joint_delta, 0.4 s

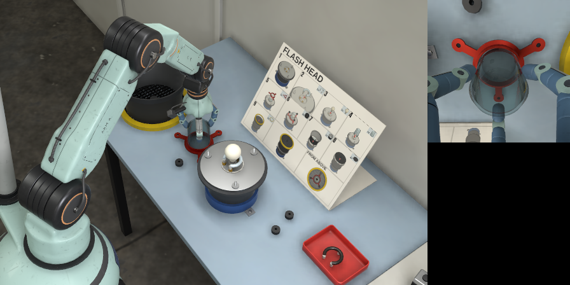R joints -21 38 95 -5 39 -35, 478 196 72, 0 0 -100, 50 87 0, 64, tips 0 -40 146, 35 20 146, -36 20 147. Torso joints 271. Base. Camera -181 -851 1408, 37 55 -75, 83 -56 0

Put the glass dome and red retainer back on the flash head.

R498450499504551496484t500517496i480489494m522488493 B500500500
